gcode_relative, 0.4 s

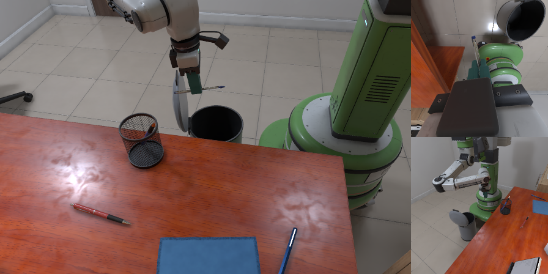R 421 245 788, -11 -1 -99, 21 -98 -2, 7. Camera 245 859 1278, 17 -66 -73, -98 -21 -4

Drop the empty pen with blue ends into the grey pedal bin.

G91 G1 X47.2 Y-73.0 Z-36.4 A-1.0 B2.2 C-5.9 S0.0
